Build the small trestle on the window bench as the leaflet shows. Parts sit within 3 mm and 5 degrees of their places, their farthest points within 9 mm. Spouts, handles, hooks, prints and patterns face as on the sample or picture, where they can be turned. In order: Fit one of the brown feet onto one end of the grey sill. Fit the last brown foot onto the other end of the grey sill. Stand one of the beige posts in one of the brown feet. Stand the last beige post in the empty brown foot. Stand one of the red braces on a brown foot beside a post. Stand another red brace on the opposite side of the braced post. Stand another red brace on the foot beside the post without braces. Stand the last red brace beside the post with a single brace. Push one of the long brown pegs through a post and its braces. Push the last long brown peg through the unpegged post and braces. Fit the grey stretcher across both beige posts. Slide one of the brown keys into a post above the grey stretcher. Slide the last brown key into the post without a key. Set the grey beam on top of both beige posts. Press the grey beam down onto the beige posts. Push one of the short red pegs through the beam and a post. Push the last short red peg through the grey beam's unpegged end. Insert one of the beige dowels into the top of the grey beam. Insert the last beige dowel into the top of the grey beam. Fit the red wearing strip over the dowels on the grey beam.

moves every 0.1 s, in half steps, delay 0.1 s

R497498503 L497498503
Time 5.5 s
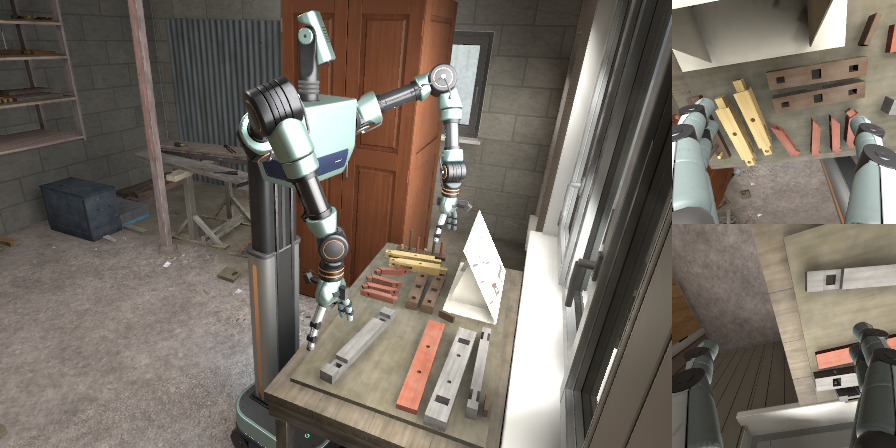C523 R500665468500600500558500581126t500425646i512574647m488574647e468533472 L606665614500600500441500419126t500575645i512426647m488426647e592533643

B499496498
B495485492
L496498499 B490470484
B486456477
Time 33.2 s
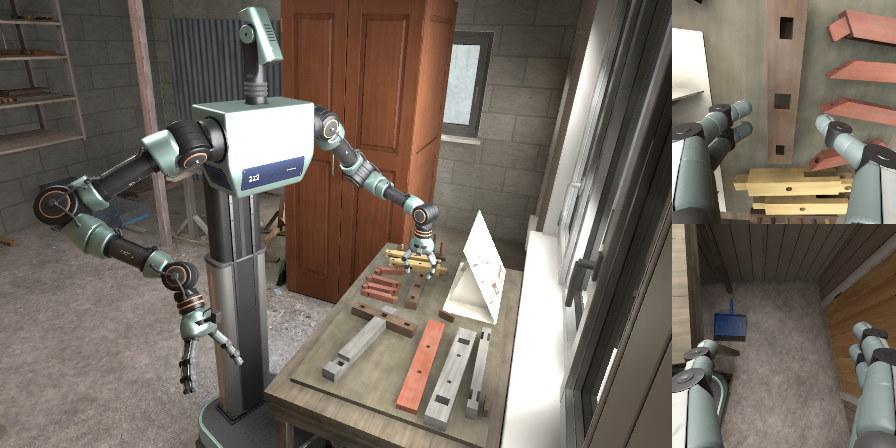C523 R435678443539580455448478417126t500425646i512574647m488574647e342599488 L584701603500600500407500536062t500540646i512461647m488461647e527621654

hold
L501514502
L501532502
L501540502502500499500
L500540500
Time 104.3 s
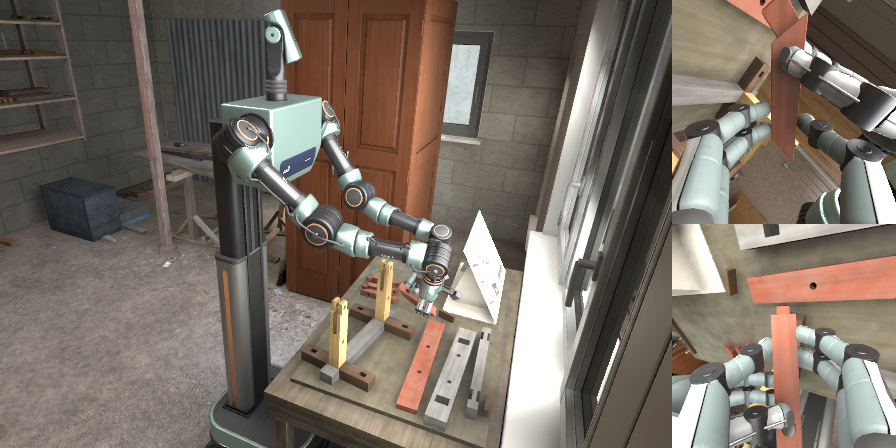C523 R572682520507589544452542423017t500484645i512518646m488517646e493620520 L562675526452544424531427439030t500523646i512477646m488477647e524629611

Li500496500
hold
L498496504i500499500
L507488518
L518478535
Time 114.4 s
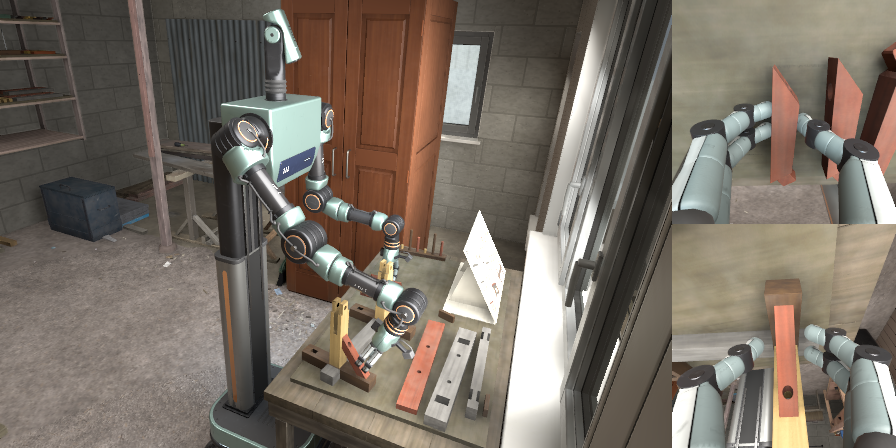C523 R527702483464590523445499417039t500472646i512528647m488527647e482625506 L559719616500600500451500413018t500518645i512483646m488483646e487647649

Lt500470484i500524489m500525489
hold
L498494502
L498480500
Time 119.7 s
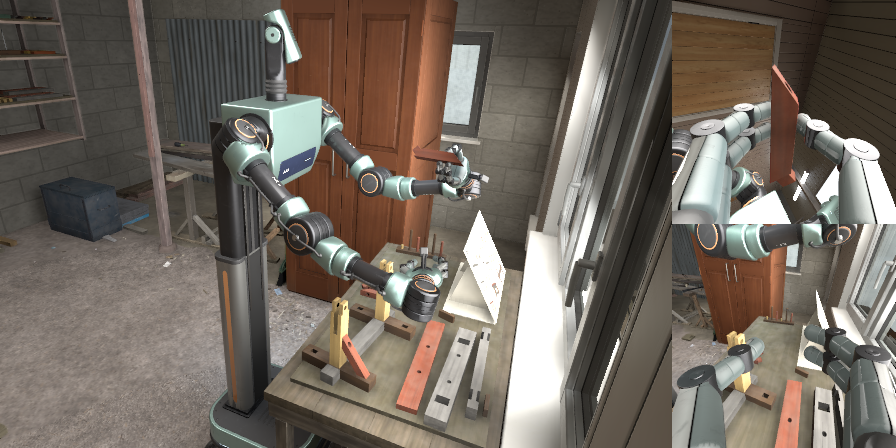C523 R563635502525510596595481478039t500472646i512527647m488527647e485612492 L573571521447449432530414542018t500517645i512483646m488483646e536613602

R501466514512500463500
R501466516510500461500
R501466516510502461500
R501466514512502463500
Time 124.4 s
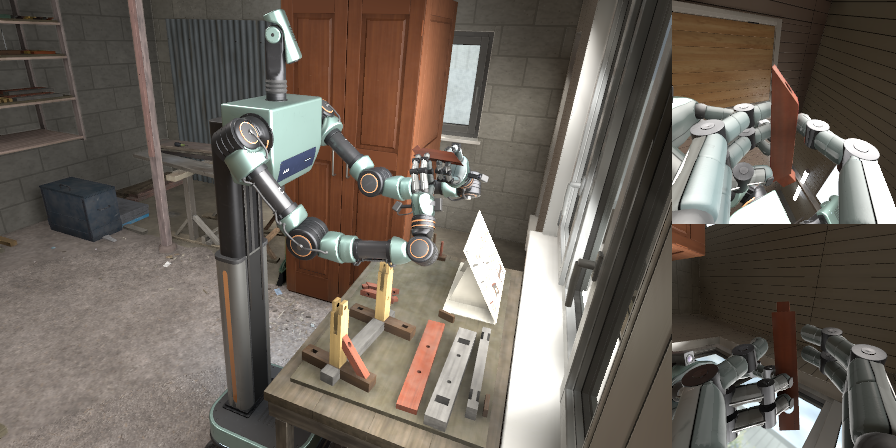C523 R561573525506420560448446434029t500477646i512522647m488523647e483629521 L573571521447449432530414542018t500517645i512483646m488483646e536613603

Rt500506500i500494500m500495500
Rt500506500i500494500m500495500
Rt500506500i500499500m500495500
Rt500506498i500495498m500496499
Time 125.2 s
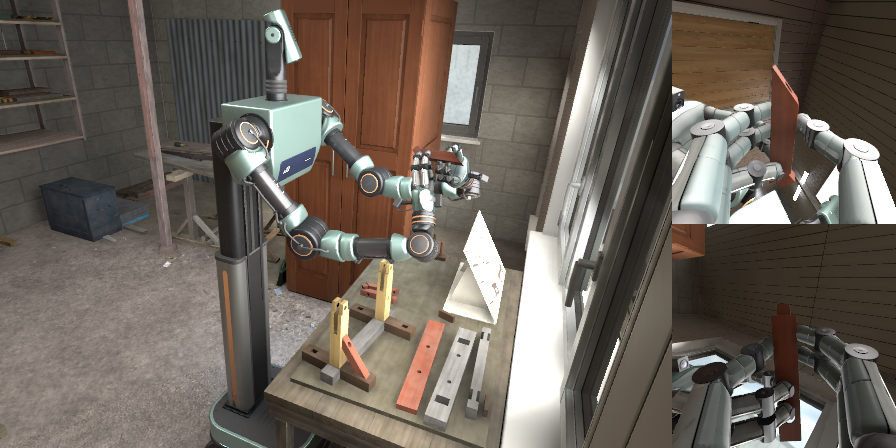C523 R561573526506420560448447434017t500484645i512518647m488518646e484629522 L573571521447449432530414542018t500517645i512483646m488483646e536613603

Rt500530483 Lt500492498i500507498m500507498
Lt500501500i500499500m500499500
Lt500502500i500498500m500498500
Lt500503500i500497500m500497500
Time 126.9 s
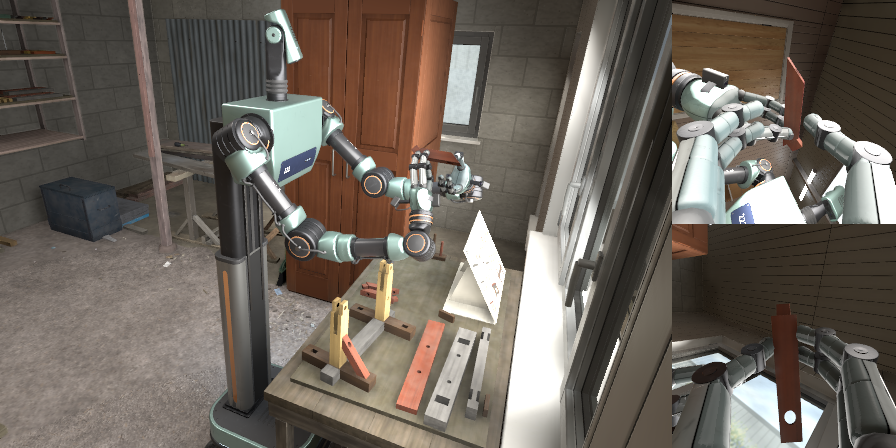C523 R558573528511422562449442436017t500484645i512518647m488518646e479633523 L578586536445461426522408532039t500528645i512472647m488473647e538619614

R449510543479510523500 L478572565531496478500
R453522545478512525500 L480574565531496478500
R461534542478514525500 L484578565531496478500
R468546538478514525500 L486576563531496480500
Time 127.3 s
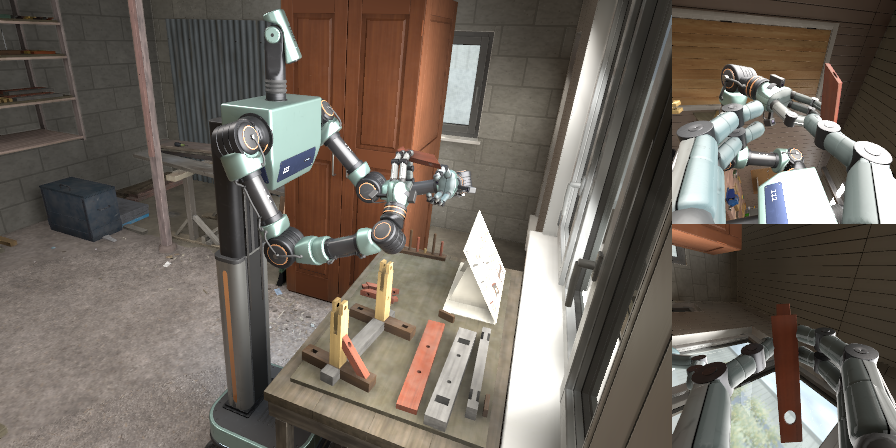C523 R549578538531437571456424452017t500484645i512518647m488518646e463641528 L574603550444488418506401511039t500528645i512472647m488473647e535627628

R470556534476512526500 L484578563531496478500
R472564532476512526500 L482576563531496478500
R474570528476514526500 L480576563531496478500
R475574524475514524500 L480574561531496480500
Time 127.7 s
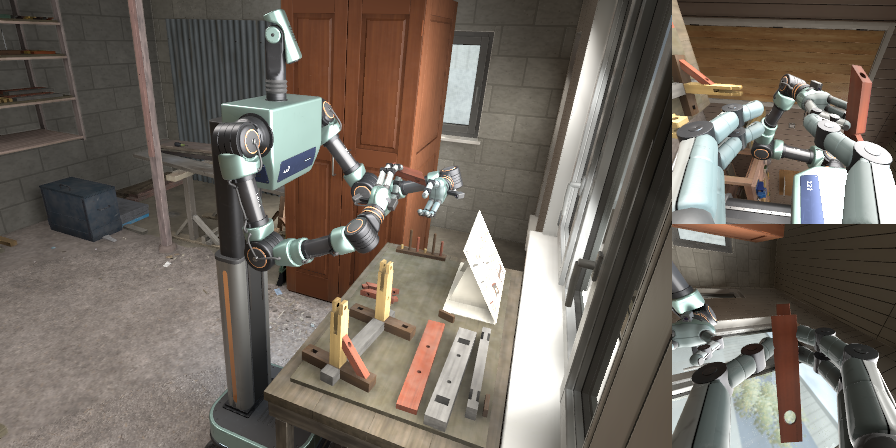C523 R544592545549458577469410470017t500484645i512518647m488518646e449645532 L571620563447516417490401488039t500528645i512472647m488473647e531632641

R477582521476514526500 L482578563531496478500
R477584517476514526500 L482576561531496478500
R477586513473514524500 L482576561531494478500
R474588508473514522500 L482576561531494478500
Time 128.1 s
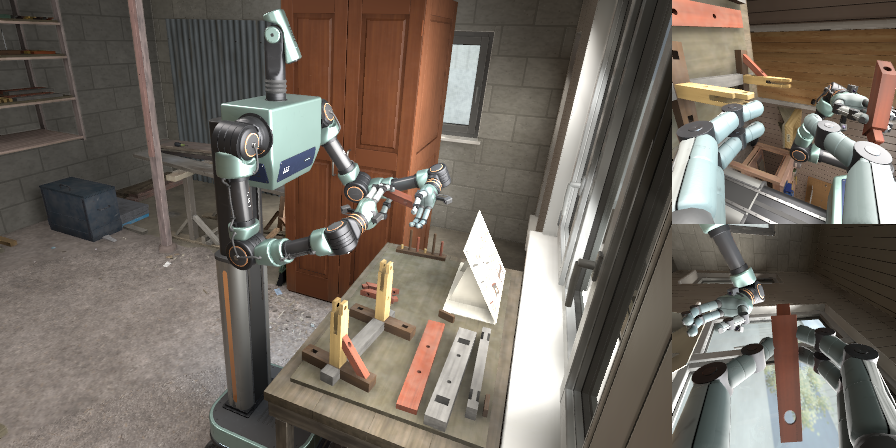C523 R540611549563483576485402491017t500484645i512518647m488518646e435647536 L568638577455543421476410465039t500528645i512472647m488473647e524636654

R470588504473514522500 L482576559531496480500
R468588502473514524500 L482578559533496480500
R466588498473516524500 L480578561533496478500
R462584494471514522500 L482574559531496478500
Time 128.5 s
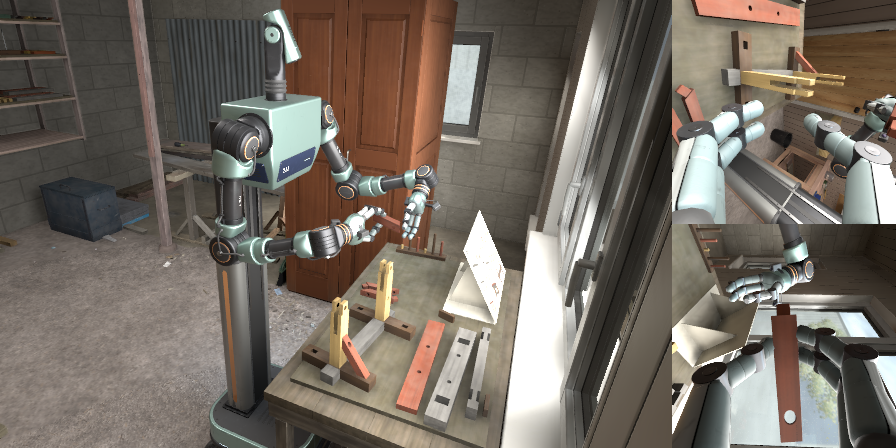C523 R534631549572509569502401511017t500484645i512518647m488518646e422646541 L564656590466566433465425444039t500528645i512472647m488473647e516637665

R457584491471514520500 L481570555529496480500
R453580487471514520500t500529484 L485556543523496485500
R451574483471514520500 L490538529515498489500
R447572479469514520500 L495520516
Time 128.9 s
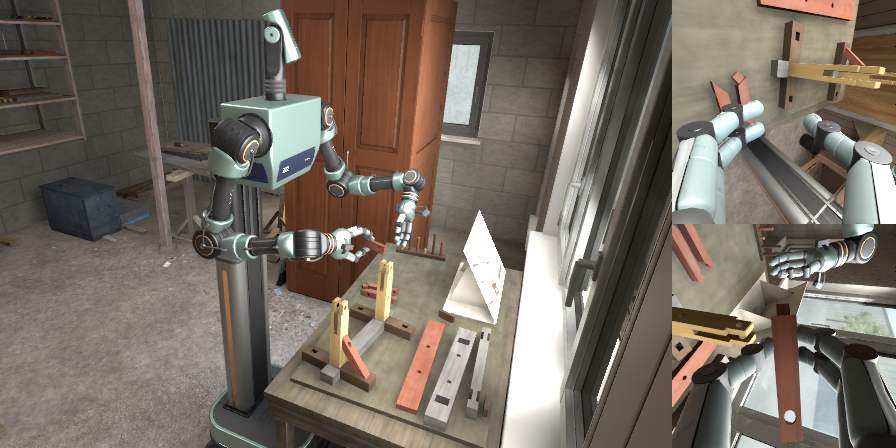C523 R525650546575534557519407531017t500484645i512518647m488518646e409642544 L562669600476580445458440432039t500528645i512472647m488473647e508638672

R445568477469512520500 L498504504504500498500
R440562476469512518500 L498498500
R436558472467512518500
R434554470467510518500
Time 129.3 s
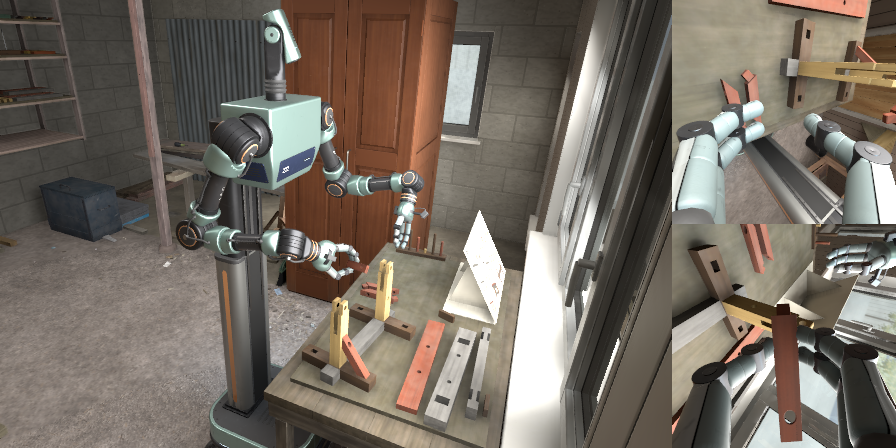C523 R512665540573556539535420549017t500484645i512518647m488518646e396636548 L562670601477581446458442430039t500528645i512472647m488473647e508638672

R434550468467510516500
R436546466465510516500
R438540466465508516500
R442536463467506516500
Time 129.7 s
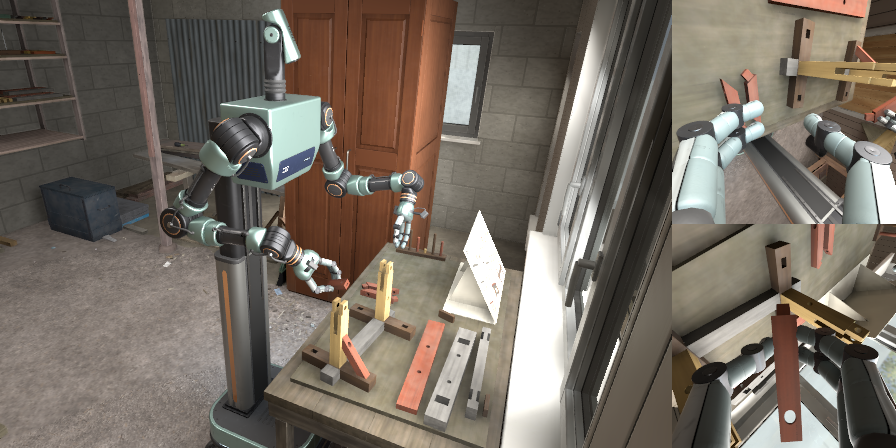C523 R498675532567572518547440564017t500484645i512518647m488518646e386628551 L562670601477581446458442431039t500528645i512472647m488473647e508638672

R444536463465506514500
R447536459463506514500
R454534461465504514500
R465534460465502514500
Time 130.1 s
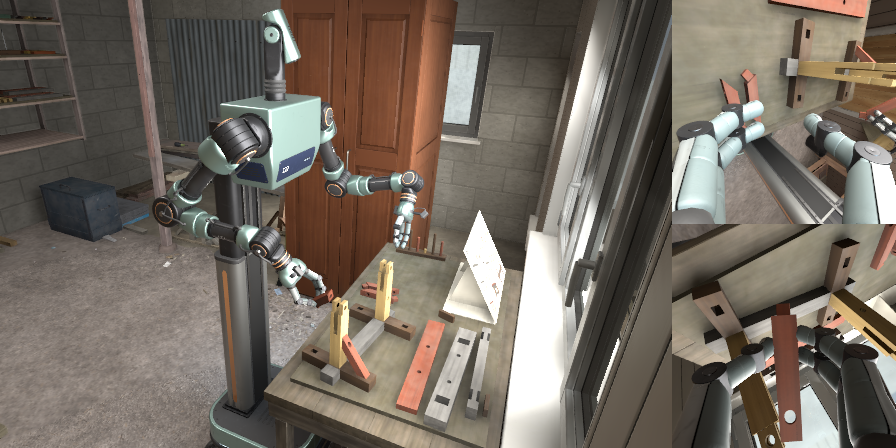C523 R487683523559580496555464575017t500484645i512518647m488518646e381622556 L562670601477581446458442431039t500528645i512472647m488473647e508638672

R475538459465502512500
R488544461465500512500
R500546462465498512500
R510544467471498510500
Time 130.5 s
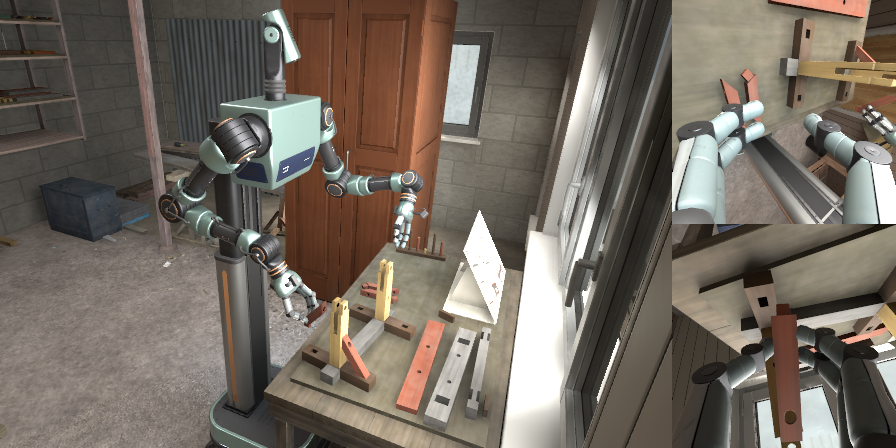C523 R484693514552582475557490582017t500484645i512518647m488518646e386624563 L562670601477581446458442431039t500528645i512472647m488473647e508638672

R516540473478500507500
R521534479488500505500
R521528483
R511514489m500474488
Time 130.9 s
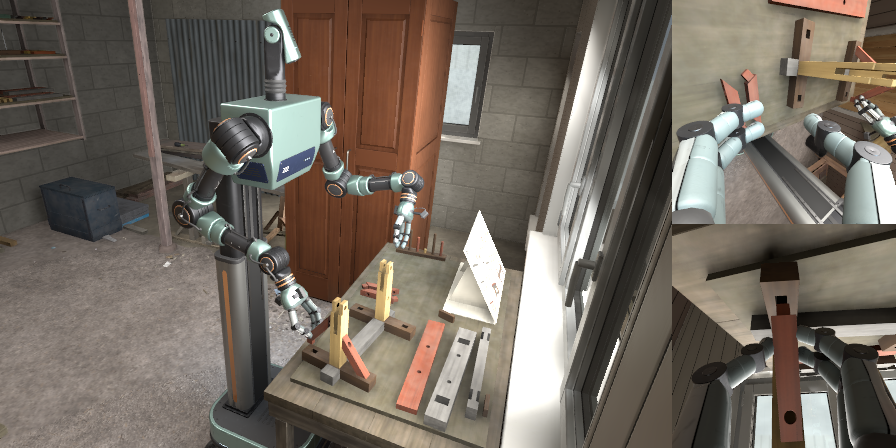C523 R489701509549581466556500583017t500484645i512518647m488518646e393629563 L562670601477581446458442431039t500528645i512472647m488473647e508638672

hold
hold
hold
hold
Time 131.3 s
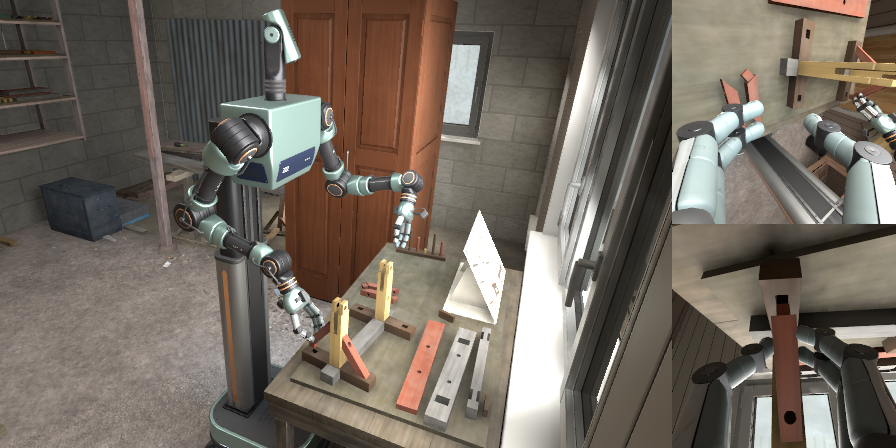C523 R489701508549581467556500583017t500484645i512518647m488518646e393630563 L562670601477581446458442431039t500528645i512472647m488473647e508638672

hold
R500500498 L500500496
R500500496
hold
hold
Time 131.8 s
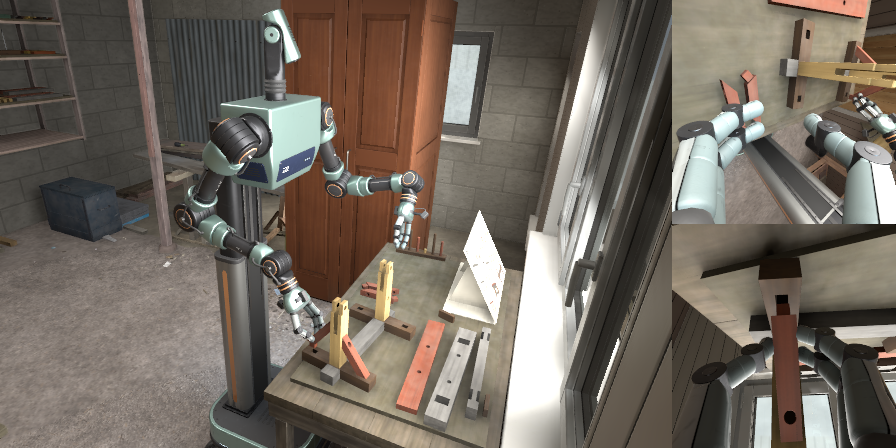C523 R489701508549581467556500583017t500484645i512518647m488518646e393630562 L562670601477581446458442431039t500528645i512472647m488473647e508638671

hold
R498506498502500498500
R500512496502498496500
R502514494502498496500
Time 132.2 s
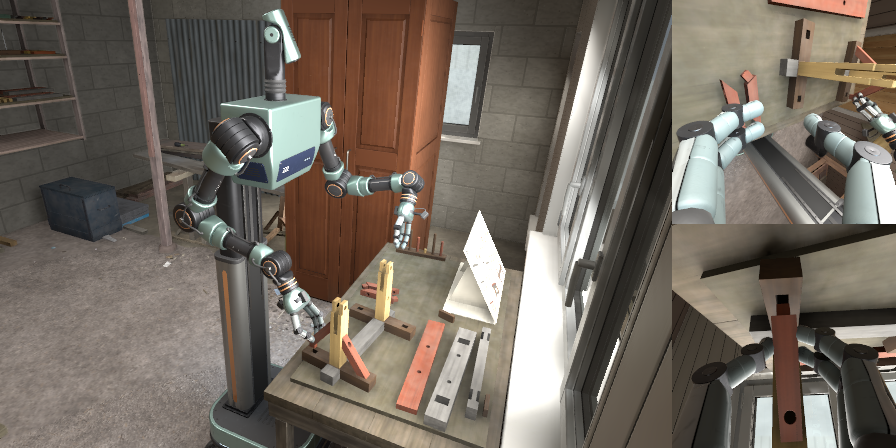C523 R489702508550580467556499583017t500484645i512518647m488518646e393630560 L562670601477581446458442431039t500528645i512472647m488473647e508638671

R500514496
R500512498
R498510500
R496508502
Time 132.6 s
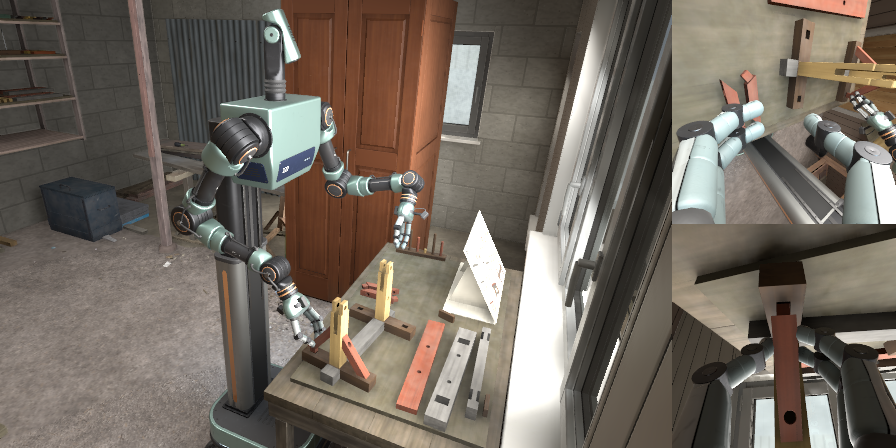C523 R490705507551580468556498583017t500484645i512518647m488518646e393631558 L562670601477581446458442430039t500528645i512472647m488473647e508638671

R494510502
hold
hold
hold
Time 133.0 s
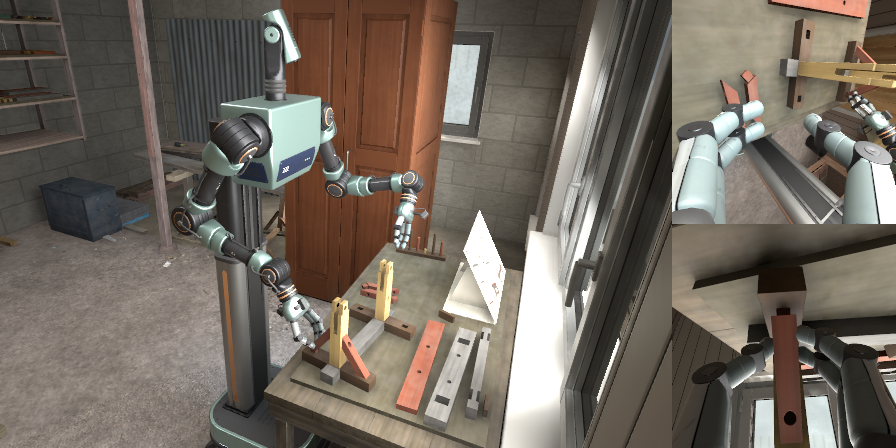C523 R490707507551580468556498583017t500484645i512518647m488518646e393631558 L562670601477581446458442431039t500528645i512472647m488473647e508638671

R498506500
R500512500502500502500
R500516500
R500518500502500502500
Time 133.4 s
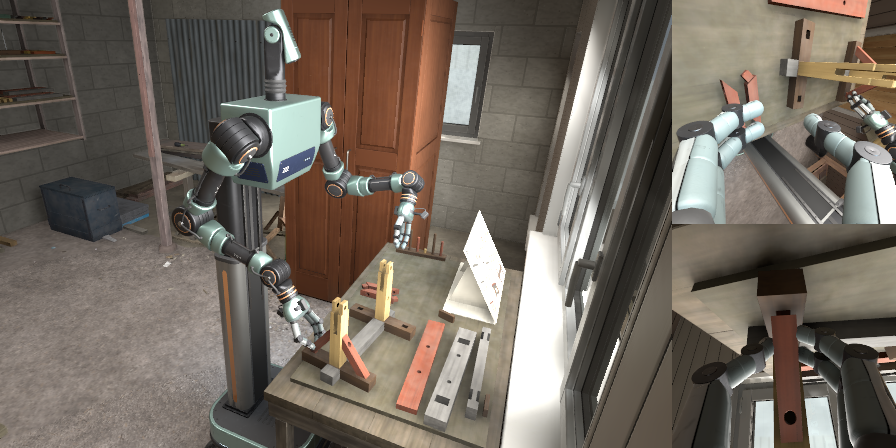C523 R490708507550580469555498583016t500484645i512518647m488518646e394632558 L562670601477581446458442431039t500528645i512472647m488473647e508638671

R498516500
R496514502
R494512502
hold
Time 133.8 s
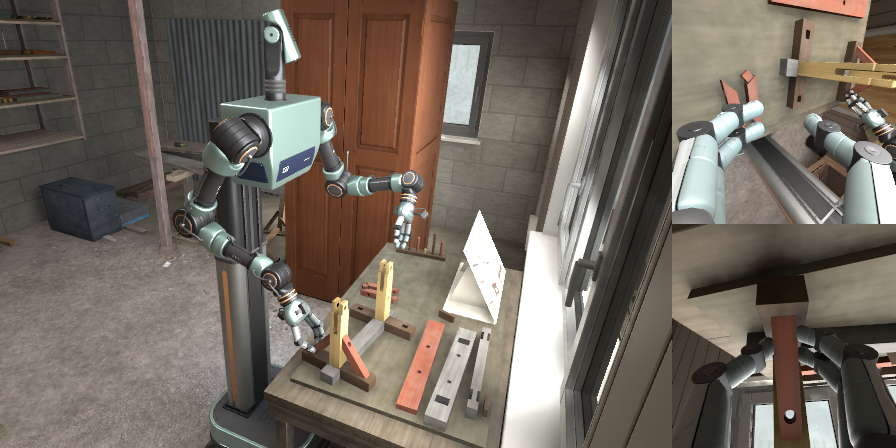C523 R490710507550580469555498583016t500484645i512518646m488518646e394632557 L562670601477581446458442431039t500528645i512472647m488473647e508638671

hold
R496504500t500515494i500486495m500486495
R498500500500500500500t500500501i500499500m500499500
R498500500t500499500i500501500m500501500
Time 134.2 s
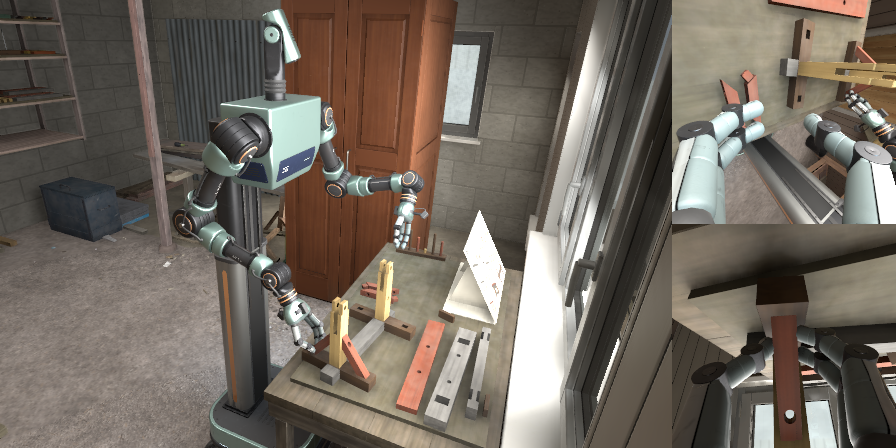C523 R490710507550581469555498583018t500483646i512518647m488519647e394632557 L562670601477581446458442431039t500528645i512472647m488473647e508638671

Rt500498500i500503500m500503500
Rt500497499i500503500m500503500
R498496500t500491500i500507500m500508500
R492482504t500490500i500507500
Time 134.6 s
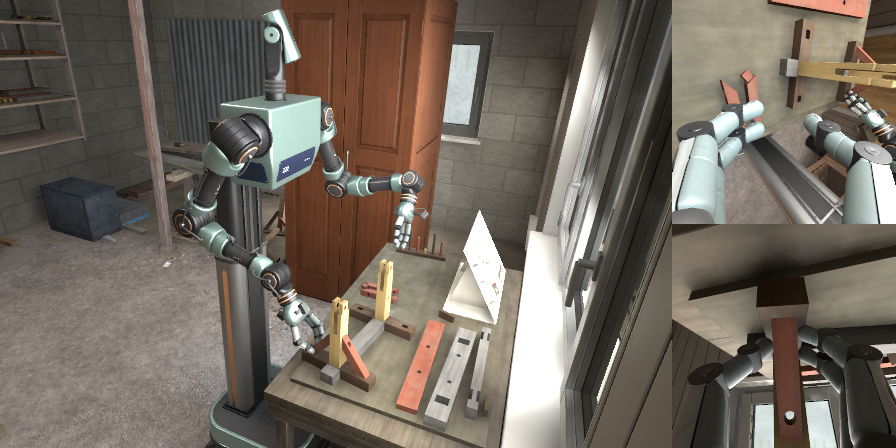C523 R490710507550581469555498583027t500478646i512523647m488523647e394632557 L562670601477581446458442431039t500528645i512472647m488473647e508638671

R483470509t500497500i500501500m500501500
R477462513
R477458513m500497500
R488454505
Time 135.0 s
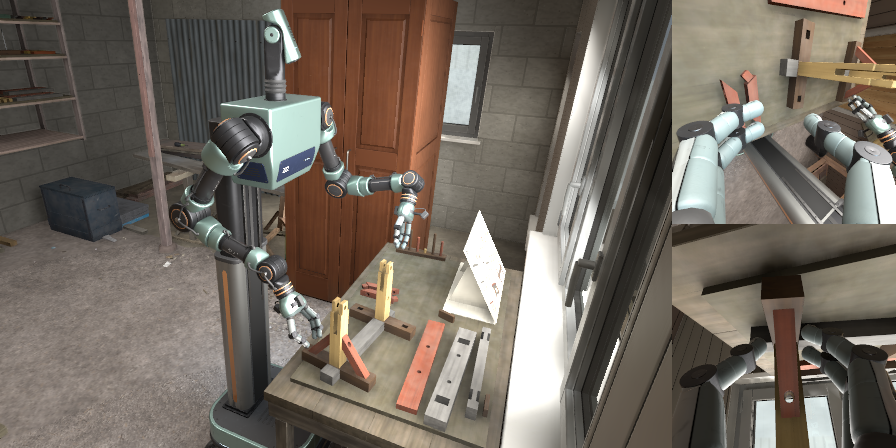C523 R486703510550580469555498583032t500475646i512524647m488524647e390628561 L562670601477581446458442431039t500528645i512472647m488473647e508638671

R502452494500502498500
R507456490
R507466490500502500500
R504480494
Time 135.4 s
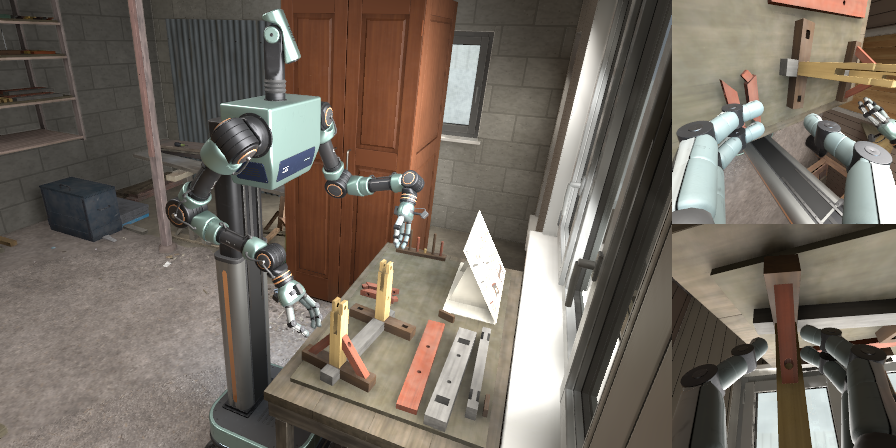C523 R487694508550580468556497583031t500475646i512524647m488524647e388627561 L562670601477581446458442431039t500528645i512472647m488473647e508638671

hold
hold
hold
B500503502
B498511507
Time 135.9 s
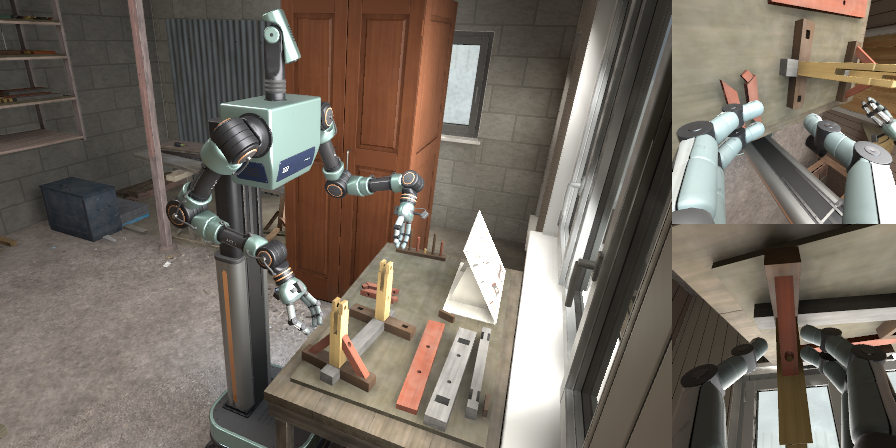C523 R487693508550580468557497582031t500475646i512524647m488524647e389627562 L562670601477581446458442430039t500528645i512472647m488473647e508638671

B496522515
B495534523
B493545529
B491553534
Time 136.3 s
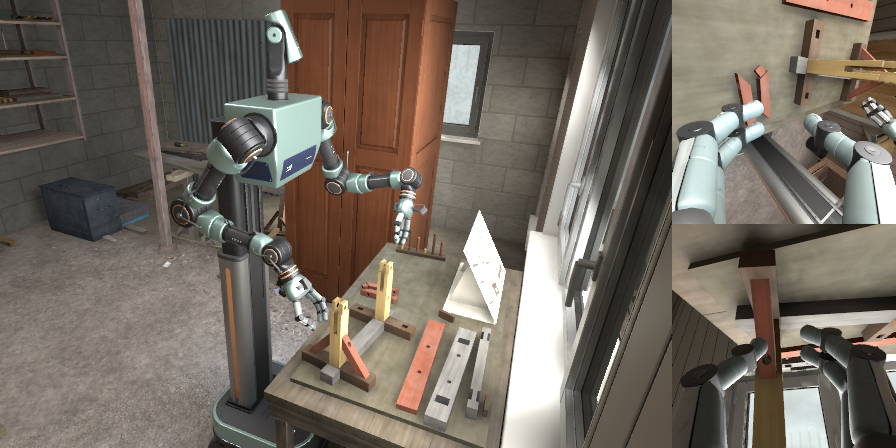C523 R494693520552580471552497585031t500475646i512524647m488524647e395627572 L564669616480581445461442428039t500528645i512472647m488473647e507638689

B490558539
B489563543
B489565543
B489563542
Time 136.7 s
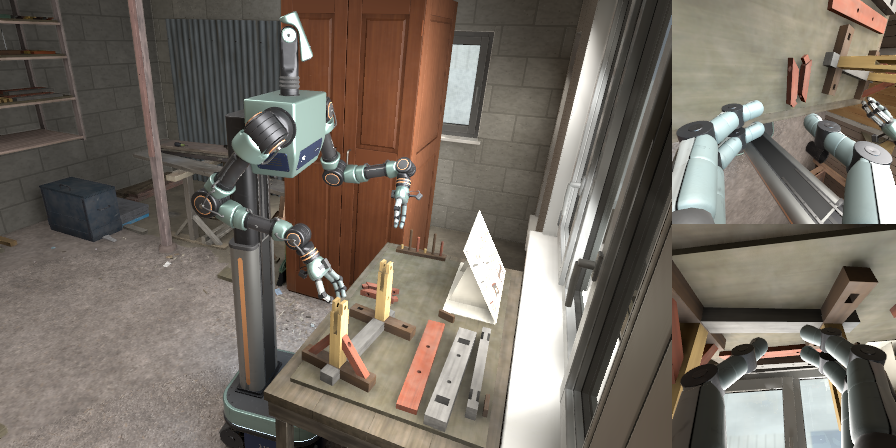C523 R510693553555580477542497591031t500475646i512524647m488524647e404627592 L568670657487581443470442424039t500528645i512472647m488473647e501638722

B489561542
B490556538
B492549533
R497500495500500500500 B494540527
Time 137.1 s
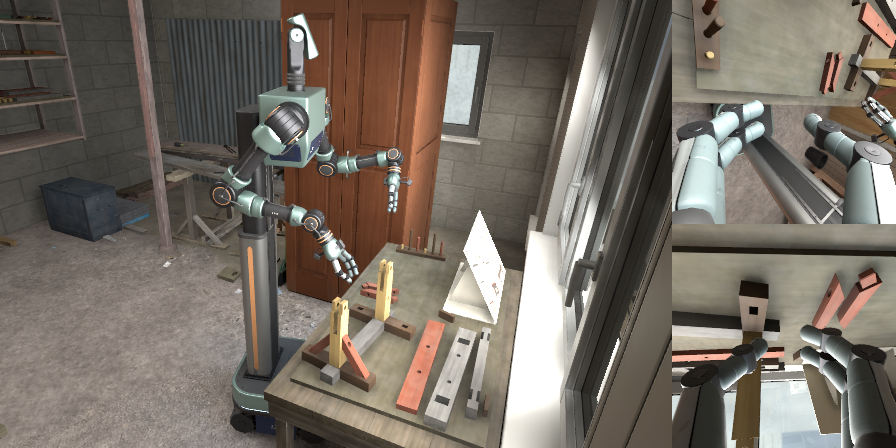C523 R520693587557580483531498595031t500475646i512524647m488524647e411627611 L566670698493581441480441422039t500528645i512472647m488473647e492638752

B496529520
B498517512
hold
hold
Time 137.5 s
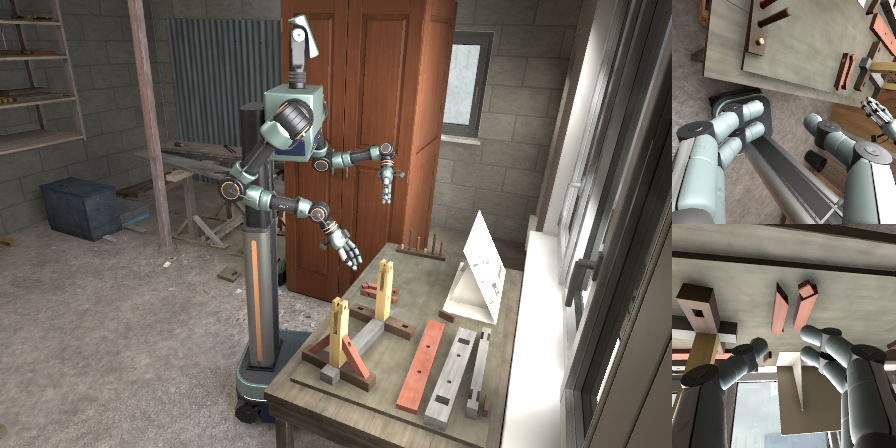C523 R524693603558580486526498597031t500475646i512524647m488524647e413627618 L563670715497581441484441421039t500528645i512472647m488473647e488638762

hold
hold
hold
hold
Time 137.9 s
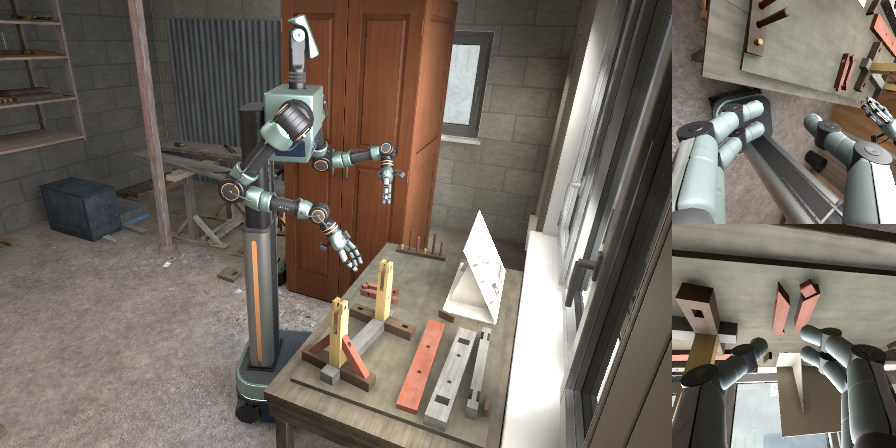C523 R524693601558580487526498597031t500475646i512524647m488524647e413627619 L563670713497581442484442420039t500528645i512472647m488473647e489638761

hold
hold
hold
R509508498502502507500
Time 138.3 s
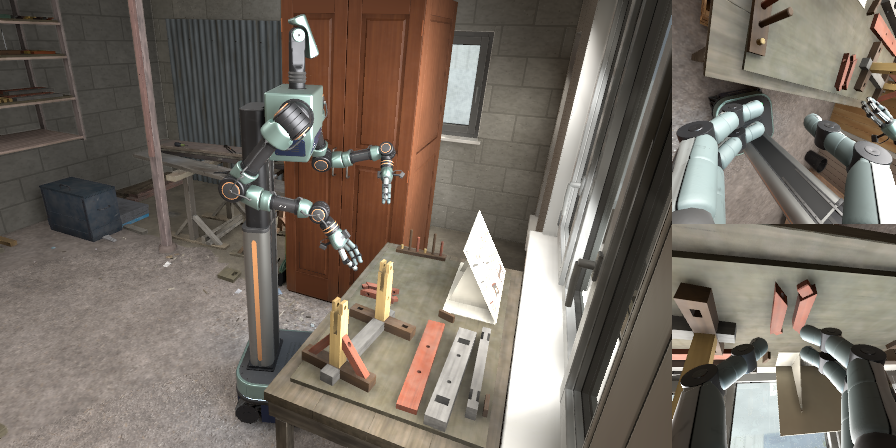C523 R524693602558580486526498597031t500475646i512524647m488524647e413627619 L563670714497581441484442420039t500528645i512472647m488473647e489638762

R522518502506502514500
R539528503510504522500
R549532502511506528500
R556530502511506532500
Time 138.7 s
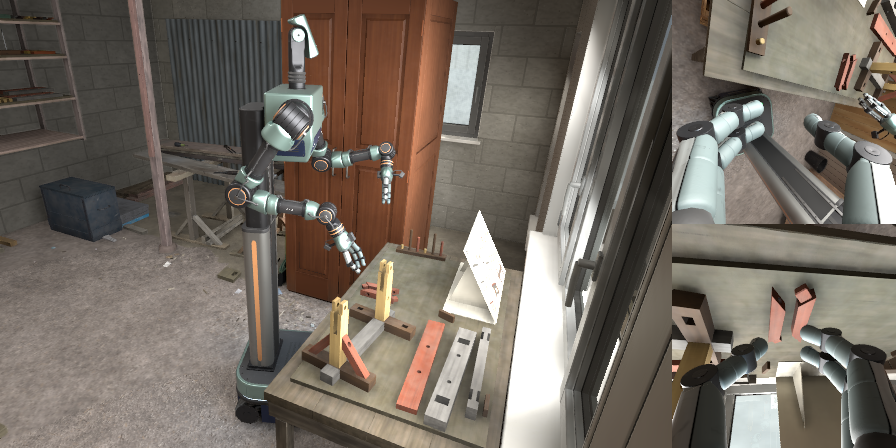C523 R530698602548587489528496596031t500475646i512524647m488524647e427636617 L563670714497581442484442420039t500528645i512472647m488473647e489638762

R560526503511506534500
R560520501511506534500
R561512499511506534500
R559504496509506534500
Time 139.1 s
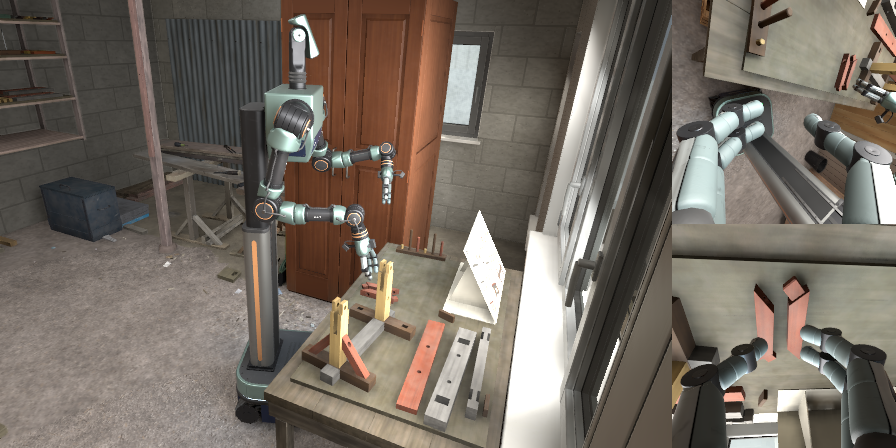C523 R542704603524597495534496594031t500475646i512524647m488524647e453646613 L563670714497581442484442420039t500528645i512472647m488473647e489638762

R553498497507504533500
R540494497507504527500
R530492498505504518500
R513494498
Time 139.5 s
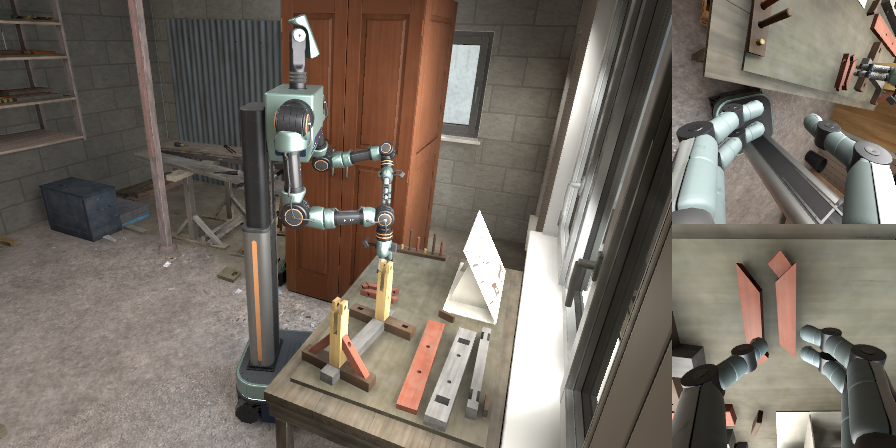C523 R553704602502600500537499593031t500475646i512524647m488524647e473646609 L564670714497581442484442420039t500528645i512472647m488473647e488638762

hold
R496498501500500500500
hold
R498502499
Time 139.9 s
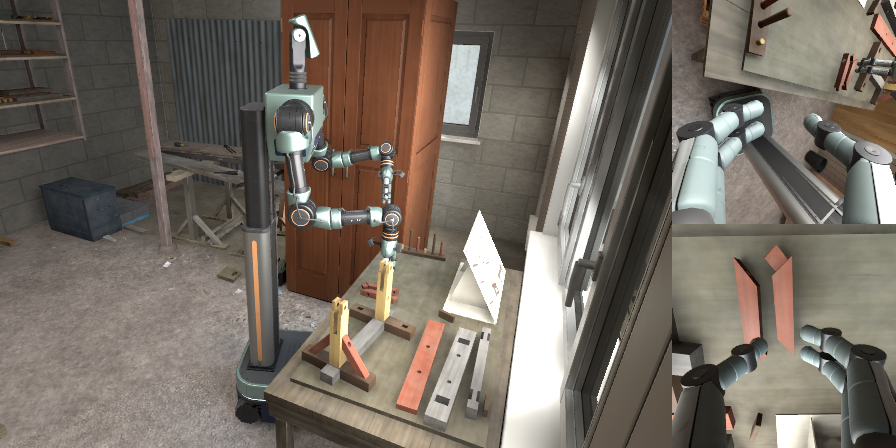C523 R554703602500600500538500593031t500475646i512524647m488524647e474646609 L563670714497581442484442420039t500528645i512472647m488473647e488638762

R500516500
R499532502
R501540504
R499540504500498500500
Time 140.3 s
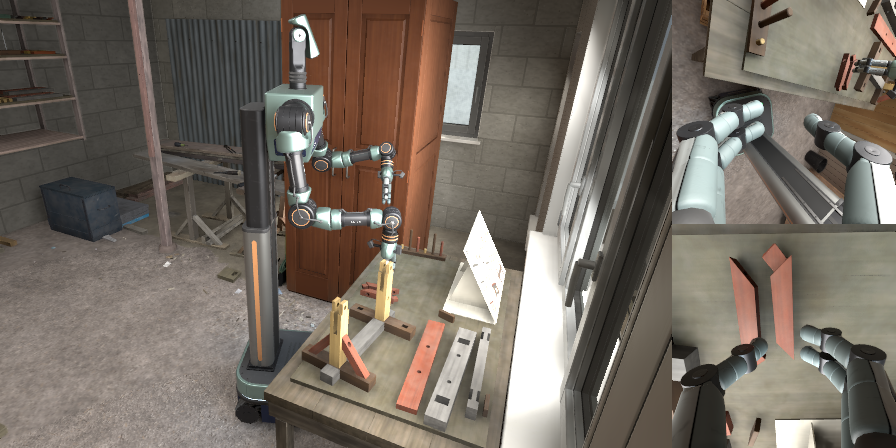C523 R554708603500600500538500593031t500475646i512524647m488524647e475646610 L563670714497581442484442420039t500528645i512472647m488473647e488638762

R499536504
R499530502
R500526500
R498524499
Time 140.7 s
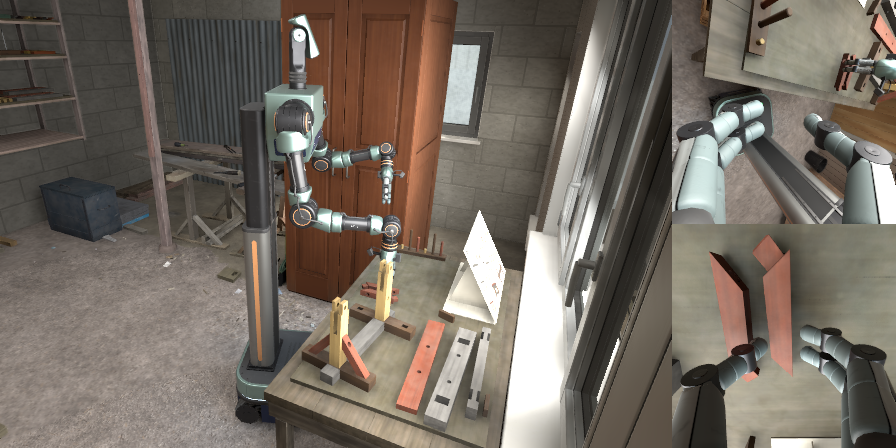C523 R554716603500600500537500593031t500475646i512524647m488524647e476646610 L563670714497581442484442420039t500528645i512472647m488473647e488638762

R496514499
Rt500504500i500495500m500495500
R497498495t500505500i500494500
R496498493t500505500i500494500m500495500
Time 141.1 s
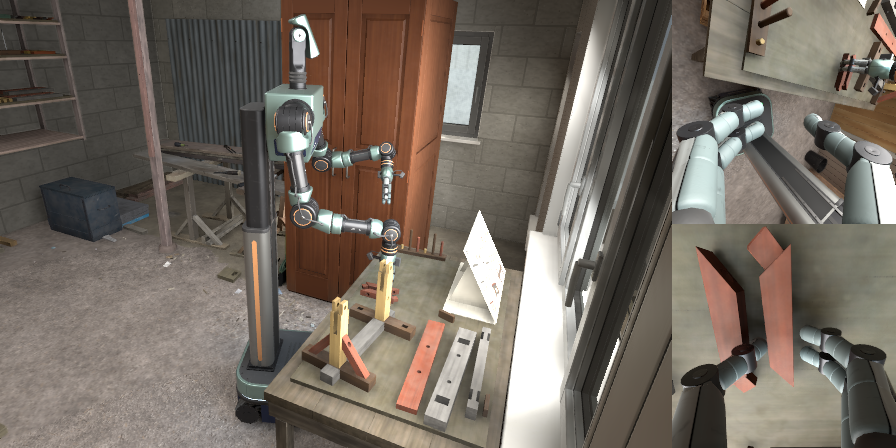C523 R554718603500600500537500593027t500477646i512521647m488522647e476646610 L563670714497581442484442420039t500528645i512472647m488473647e488638762

Rt500505500i500494500m500494500
Rt500501500i500499500m500494500
Rt500506498i500495498m500496498
Rt500518492i500486494m500488494
